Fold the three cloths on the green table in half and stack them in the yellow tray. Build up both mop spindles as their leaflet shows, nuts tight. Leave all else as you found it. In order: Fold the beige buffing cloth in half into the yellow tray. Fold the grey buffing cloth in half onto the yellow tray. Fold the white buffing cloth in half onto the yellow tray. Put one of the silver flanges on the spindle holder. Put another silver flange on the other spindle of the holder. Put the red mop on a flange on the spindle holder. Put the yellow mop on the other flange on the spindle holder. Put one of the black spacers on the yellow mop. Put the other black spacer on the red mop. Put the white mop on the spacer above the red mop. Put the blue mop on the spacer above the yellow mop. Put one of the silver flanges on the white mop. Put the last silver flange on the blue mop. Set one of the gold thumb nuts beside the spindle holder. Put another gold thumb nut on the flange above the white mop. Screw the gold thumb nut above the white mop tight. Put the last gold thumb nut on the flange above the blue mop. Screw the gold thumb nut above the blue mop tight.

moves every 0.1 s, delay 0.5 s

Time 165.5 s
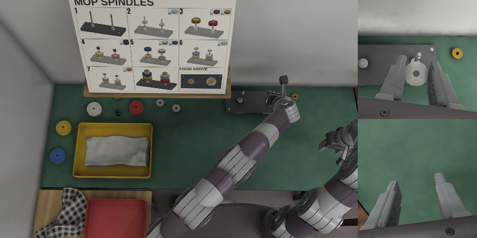C571 R635792320500600500402500519049e605687279 L591786372511579560598501481033e537720291

L501502506
L500501504
L500501502
L500500501
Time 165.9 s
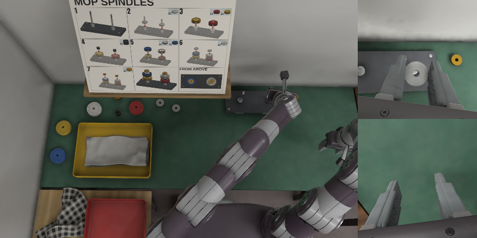C571 R635792320500600500402500519049e605687279 L592787377511579560598501481033e538725294

hold
hold
hold
hold
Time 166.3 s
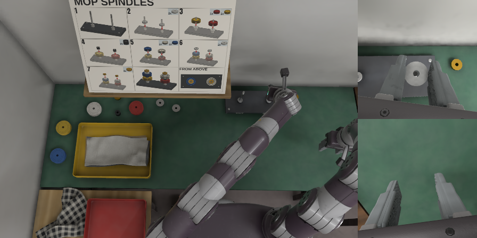C571 R635792320500600500402500519049e605687279 L593788379511579560598500481033e539728295

L499499498
L498499498
L498499498
L498500498
L499501498
L499502499
L499502499
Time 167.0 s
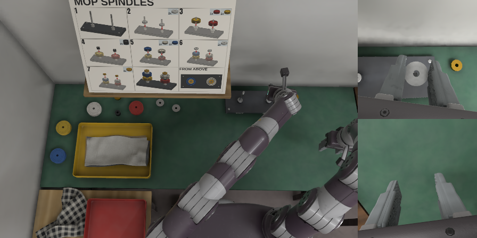C571 R635792320500600500402500519049e605687279 L593788379511579560598500481033e539728295

L499501499
L499501498
L499502498
L499502499
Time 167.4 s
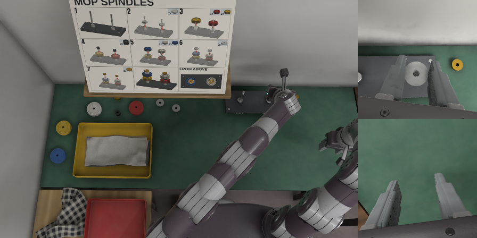C571 R635792320500600500402500519049e605687279 L592789379511579560598500481033e539728295

L499502499
L499501499
L499501499
L499502499
